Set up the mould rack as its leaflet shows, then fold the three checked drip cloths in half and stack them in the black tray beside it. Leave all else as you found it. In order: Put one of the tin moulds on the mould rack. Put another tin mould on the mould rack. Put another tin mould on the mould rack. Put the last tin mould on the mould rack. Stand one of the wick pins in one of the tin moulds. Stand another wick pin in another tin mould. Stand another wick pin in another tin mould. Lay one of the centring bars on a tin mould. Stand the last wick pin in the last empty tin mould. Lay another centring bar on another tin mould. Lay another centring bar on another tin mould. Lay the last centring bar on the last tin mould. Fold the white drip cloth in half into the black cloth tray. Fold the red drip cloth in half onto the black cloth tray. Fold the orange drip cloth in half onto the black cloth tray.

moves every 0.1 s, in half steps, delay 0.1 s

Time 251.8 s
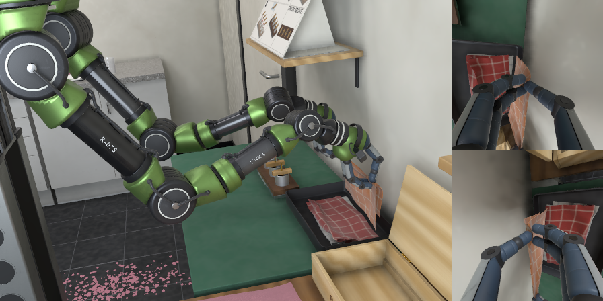C521 R577628514546588508413547484000t500499642i512515645m488514645e458608475 L567629564546588508587453517000t500503644i512489643m488493647e442607561

hold
hold
hold
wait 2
R502504499 L494502499
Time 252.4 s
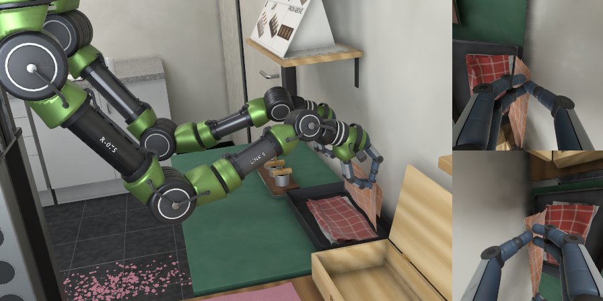C521 R577628514546588508413547484000t500499642i512515645m488514645e458608475 L567629564546588508587453517000t500503644i512489643m488493647e442607561

R507512499 L493508498
R512520498502500499500 L489518496
R514526499 L488524495500502500500
R509526498 L485526494
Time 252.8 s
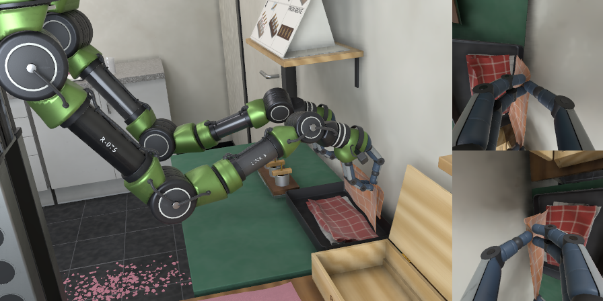C521 R578631514546588508413547484000t500499642i512515645m488514645e459608475 L567631564546588508587453517000t500503644i512489643m488493647e440608561

R503524497 L483524495
R493520498 L481520495
R486518496 L480516498
R483518495 L482518497499500498500
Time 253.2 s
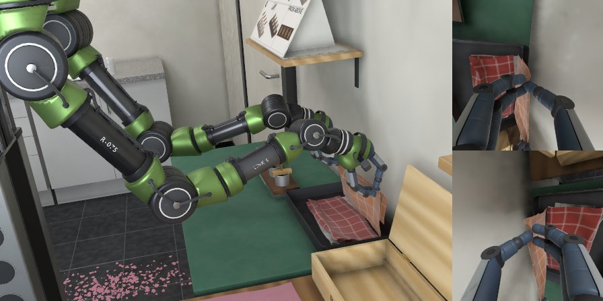C521 R579635513546588508413547485000t500499642i512515645m488514645e458608475 L564635563546588508587453516000t500503644i512489643m488493647e438610561

R485520497 L486520499
R489522499500500497500 L492522499
R489524499 L494524499500500497500
R489524499 L494524499
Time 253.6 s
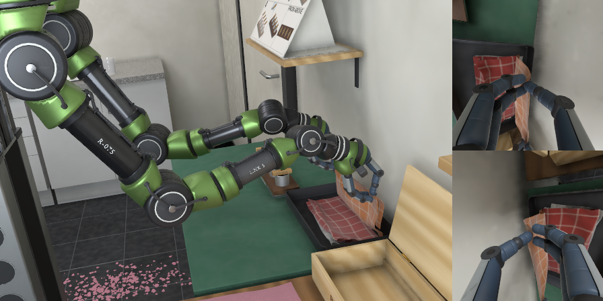C521 R577638513547588508413548485000t500499642i512515645m488514645e455610474 L563638562547588508586453517000t500503644i512489643m488493647e436611561

R485522497 L492524499
R482520497 L487520497
R478518495 L485520497
R476516496 L483518498
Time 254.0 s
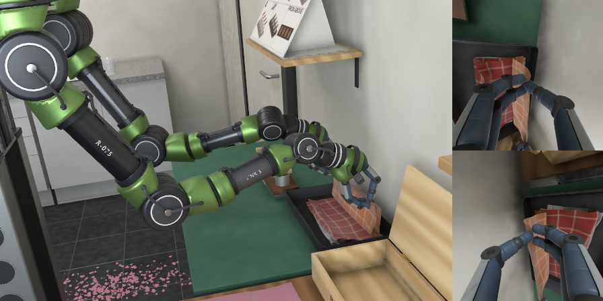C521 R575642512547588508414548485000t500499642i512515645m488514645e453612473 L562642562548588508586452517000t500503644i512489643m488493647e433612561

R476516496 L483516498
R476514496 L483514498
R476512496 L485512497
R479510496 L487510497
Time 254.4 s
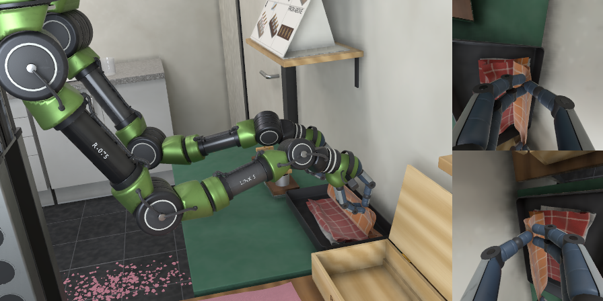C521 R572645512548588508414548485000t500499642i512515645m488514645e449613472 L559645562548588508586452517000t500503644i512489643m488493647e431613561

R485508497 L490508498
L492504499
R494502499 L494502499
hold
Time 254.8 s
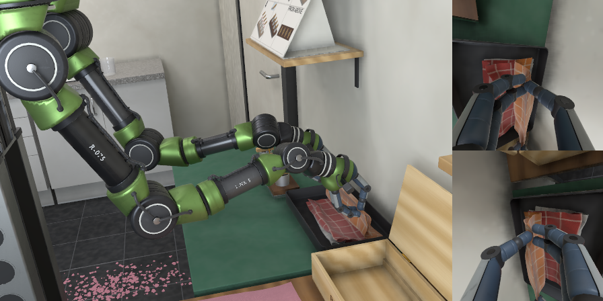C521 R569646511547588508414548485000t500499642i512515645m488514645e448614471 L558647562548587508586452517000t500503644i512489643m488493647e430614561

R497498500
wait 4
R499498498
hold
hold
R500492500 L500494500
R503488500 L503488500
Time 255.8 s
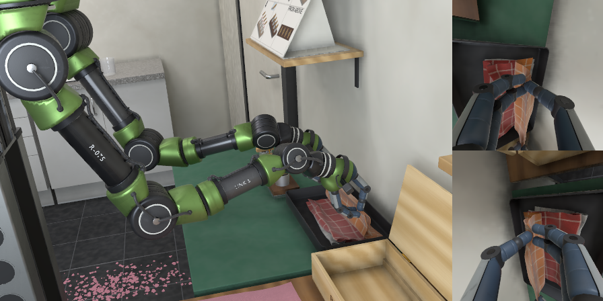C521 R569646511547588508414548485000t500499642i512515645m488514645e448614471 L558647562548588508586452517000t500503644i512489643m488493647e430614561

R508482501 L507482502
R511478501 L510478502
R514476501500500497500 L511474504
R515474503 L513472503502498499500
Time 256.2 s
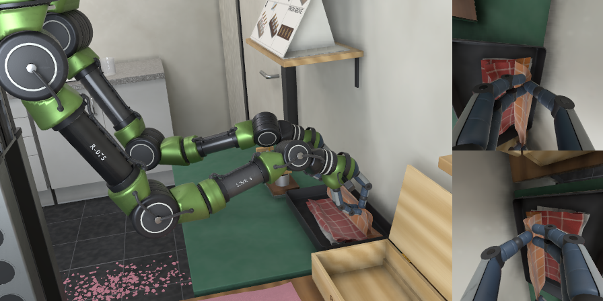C521 R571644512547588508414548485000t500499642i512515645m488514645e450613472 L559644562548588508586452517000t500503644i512489643m488493647e432613561

R517474505 L514474504
R518476503 L515476503
R518480503 L517480505
R521484504 L519482505
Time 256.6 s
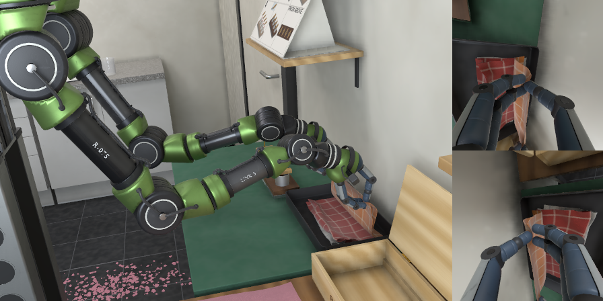C521 R574640512549587509414549485000t500499642i512515645m488514645e452612473 L562641562548587509586451517000t500503644i512489643m488493647e434612561

R521486504 L521486504
R521488504 L518488503
R517490502 L515490503
R514490501 L513490503500500500500
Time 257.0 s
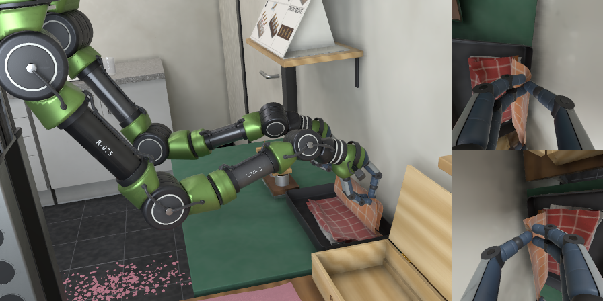C521 R578638513548587508414549485000t500499642i512515645m488514645e456610474 L565639563548587509586451517000t500503644i512489643m488493647e438610561

hold
R503496500
L500498500
hold
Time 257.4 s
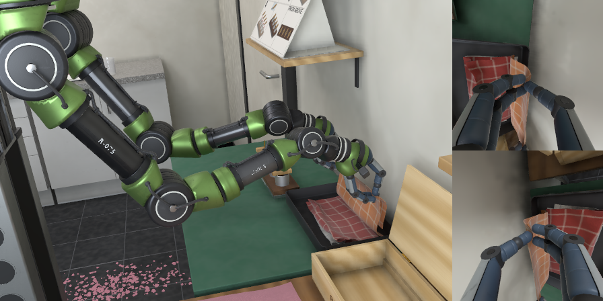C521 R579638513548587508414549485000t500499642i512515645m488514645e457609474 L567638563548587509586451517000t500503644i512489643m488493647e439609561

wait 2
R498502501 L500502500
R500506500498500501500 L501506502
R500512500 L504512502
R500516500 L504514502500502500500
